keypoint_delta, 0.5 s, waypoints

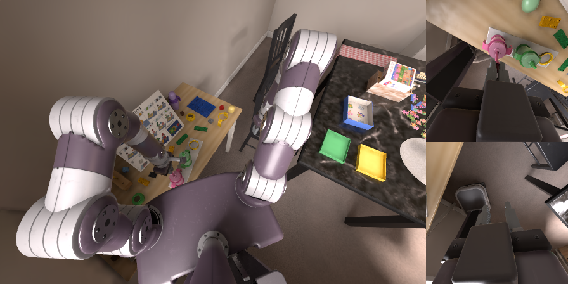R 239 690 431, 0 100 1, 95 0 32, 35. L -207 714 223, 0 100 -1, 20 1 98, 7. Base. Camera 938, 0 89 47, 100 0 0

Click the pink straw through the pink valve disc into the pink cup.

R500500500 L500568500499500494502501509
